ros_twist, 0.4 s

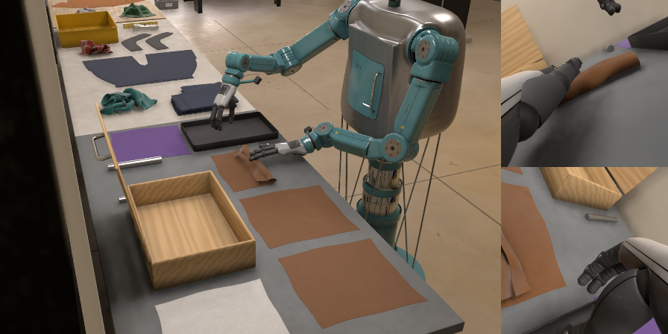R 570 -174 949, 0 0 -100, 82 58 0, 53, tips 15 13 124, 21 81 125, 4 81 125. L 446 -41 822, 47 -26 -85, -88 -15 -44, 29, tips 56 -104 74, 27 -143 97, 5 -153 102. Base. Camera 1080 1492 1736, -30 -82 -48, -94 34 0

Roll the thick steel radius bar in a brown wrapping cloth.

right_twist: {linear: {x: 0.000, y: 0.000, z: 0.000}, angular: {x: 0.00, y: 0.00, z: 0.00}}
right_gripper: {position: 0.053}
right_thumb: {thumb_x: 0.000, thumb_y: 0.000, thumb_z: 0.000}
right_index: {index_x: 0.000, index_y: 0.000, index_z: 0.000}
right_middle: {middle_x: 0.000, middle_y: 0.000, middle_z: 0.000}
left_twist: {linear: {x: 0.000, y: 0.000, z: -0.003}, angular: {x: 0.00, y: 0.00, z: 0.00}}
left_gripper: {position: 0.029}
left_thumb: {thumb_x: 0.000, thumb_y: 0.000, thumb_z: 0.000}
left_index: {index_x: 0.000, index_y: 0.000, index_z: 0.000}
left_middle: {middle_x: 0.001, middle_y: 0.001, middle_z: 0.003}
cmd_vel: {linear: {x: 0.000, y: 0.000}, angular: {z: 0.000}}
